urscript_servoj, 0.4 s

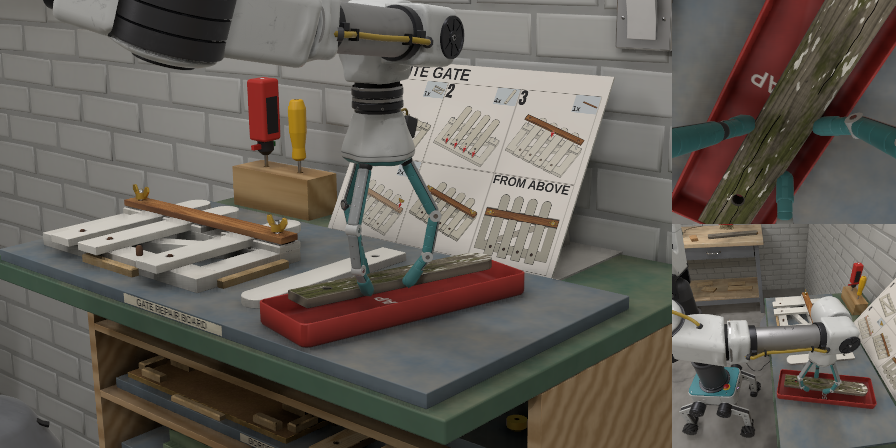R joints 62 52 -70 71 -105 82 -68, 582 -360 68, 0 0 -100, -9 -100 0, 54, tips 0 -34 201, 28 18 199, -28 17 200. Torso joints 494. Base. Camera -217 -1366 478, 57 78 -26, 80 -60 -3
servoj([1.0820, 0.9162, -1.2237, 1.2373, -1.8327, 1.4292, -1.1946])
rq_move(176)
set_thumb([0.000, -0.034, 0.201])
set_index([0.028, 0.018, 0.199])
set_middle([-0.028, 0.017, 0.200])
set_torso([0.494])
set_base([0.000, 0.000, 0.0000])

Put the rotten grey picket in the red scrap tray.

servoj([1.0444, 0.8898, -1.2330, 1.1942, -1.8467, 1.3747, -1.2031])
rq_move(198)
set_thumb([0.000, -0.012, 0.196])
set_index([0.021, 0.002, 0.196])
set_middle([-0.022, 0.001, 0.196])
set_base([0.000, 0.000, 0.0003])
